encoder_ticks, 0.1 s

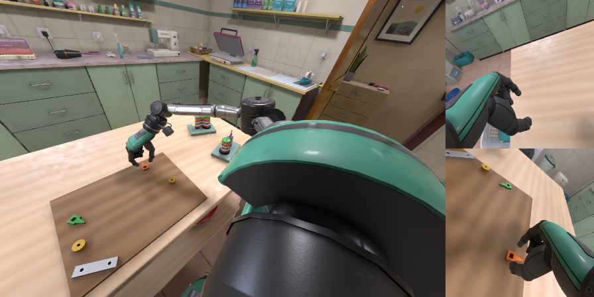R joints 79 66 -83 82 117 -57 -61, 535 -314 849, -1 0 -100, 43 90 0, 19, tips 15 23 124, 15 71 125, 6 43 74, -10 40 66, -22 39 60. L joints 83 76 -67 106 81 -60 35, 550 303 1001, 0 -26 -97, -100 0 0, 31, tips 15 -15 124, 15 -79 125, 6 -44 74, -10 -40 66, -21 -39 60. Torso joints 234. Base. Head -61 36. Camera 102 -76 1296, 31 -71 -63, -87 -49 12
2950,2802,1103,2983,3376,1394,1352,19,15,23,124,15,71,125,6,43,74,-10,40,66,-22,39,60,2990,2912,1281,3250,2971,1368,2451,31,15,-15,124,15,-79,125,6,-44,74,-10,-40,66,-21,-39,60,234,0,0,2048,1355,2455

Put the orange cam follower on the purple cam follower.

2956,2847,1085,3068,3286,1494,1573,20,15,23,124,15,72,125,6,44,74,-10,40,65,-21,39,60,2990,2912,1281,3249,2971,1368,2451,31,15,-15,124,15,-79,125,6,-44,74,-10,-40,66,-21,-39,59,234,0,0,2048,1357,2454
